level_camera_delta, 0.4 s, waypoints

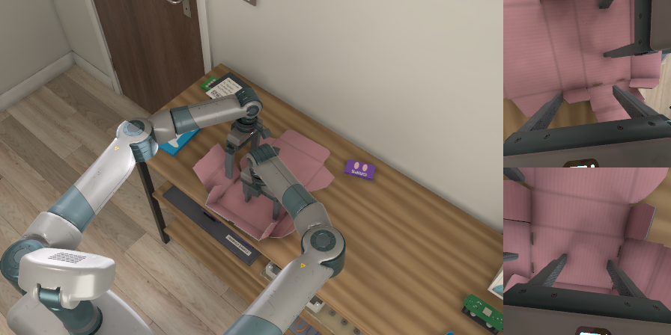R 21 1347 817, 1 100 1, 80 0 -60, 99. L -46 1313 964, -10 99 -14, -59 -17 -79, 124. Base. Camera 1362, -1 81 59, 100 1 0

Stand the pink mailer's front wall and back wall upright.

R500516498498499499501 L483475477498500501500 B500500500
